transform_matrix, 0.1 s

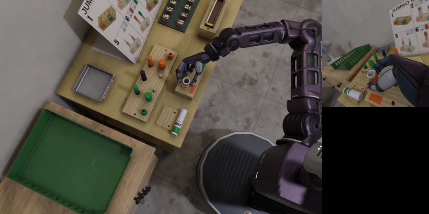R 477 -158 94, -8 90 -44, 100 9 1, 26, tips 12 18 105, 20 57 105, 6 57 105, -9 36 47, -18 35 43. Base. Camera 412 137 920, 13 -21 -97, -91 -41 -3
matrix: -0.053 0.996 -0.078 0.477 0.433 0.093 0.896 -0.158 0.900 0.013 -0.436 0.094; gripper: 0.026; thumb: 0.012 0.018 0.105; index: 0.020 0.057 0.105; middle: 0.006 0.057 0.105; ring: -0.009 0.036 0.047; little: -0.018 0.035 0.043
base: 0.000 0.000 0.000

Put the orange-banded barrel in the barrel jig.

matrix: -0.054 0.996 -0.077 0.477 0.432 0.093 0.897 -0.158 0.900 0.015 -0.436 0.094; gripper: 0.035; thumb: 0.013 0.016 0.105; index: 0.020 0.062 0.105; middle: 0.006 0.063 0.105; ring: -0.008 0.033 0.051; little: -0.018 0.034 0.047
